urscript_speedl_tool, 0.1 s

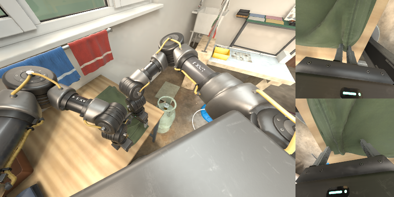R -55 579 266, 0 100 0, -81 0 58, 94. L -125 585 130, 0 100 0, 81 0 -59, 13. Base. Head -25 53. Camera 611, 0 79 61, 100 0 0

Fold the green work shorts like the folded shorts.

speedl(in_tool([-0.002, -0.003, 0.003, 0.00, 0.00, 0.00]), a=5) # right
rq_move(36) # right
speedl(in_tool([0.000, 0.000, 0.000, 0.00, 0.00, 0.00]), a=5) # left
rq_move(239) # left
set_base([0.000, 0.000, 0.00])
set_head([0.00, 0.00])
